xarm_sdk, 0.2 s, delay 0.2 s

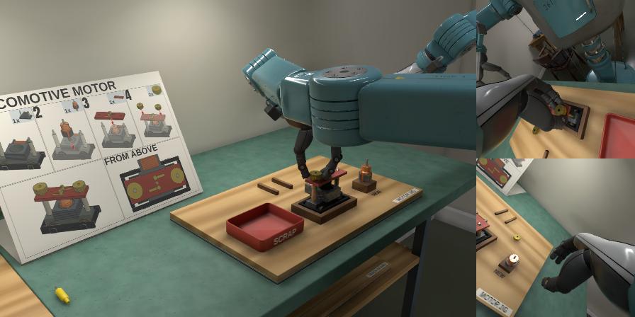R 467 -212 171, 0 0 -100, 99 -15 0, 41, tips 15 19 124, 24 75 125, 7 75 125. L 517 45 114, 0 -1 -100, 71 70 0, 22, tips 15 -26 124, 24 -64 125, 7 -63 126. Base. Camera 114 822 472, 57 -74 -36, -79 -61 1
right.set_servo_cartesian([467.4, -212.0, 171.0, 179.9, 0.0, 81.4])
right.set_gripper_position(365)
right.move_thumb(14.9, 18.5, 123.9)
right.move_index(24.3, 74.8, 125.4)
right.move_middle(6.8, 74.8, 125.3)
left.set_servo_cartesian([517.1, 45.5, 113.6, -179.8, 0.3, 134.4])
left.set_gripper_position(198)
left.move_thumb(15.2, -26.2, 124.3)
left.move_index(24.0, -63.7, 125.1)
left.move_middle(6.5, -63.4, 125.6)
base.move(0.0, 0.0, 0.0)

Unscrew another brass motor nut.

right.set_servo_cartesian([467.4, -212.2, 171.0, 179.9, 0.0, 81.4])
right.set_gripper_position(363)
right.move_thumb(15.0, 18.3, 123.9)
right.move_index(24.3, 74.9, 125.3)
left.set_servo_cartesian([517.0, 45.6, 112.5, -179.9, -0.1, 148.7])
left.set_gripper_position(32)
left.move_thumb(16.2, -38.2, 121.3)
left.move_index(23.0, -60.7, 124.1)
left.move_middle(6.5, -58.4, 123.6)
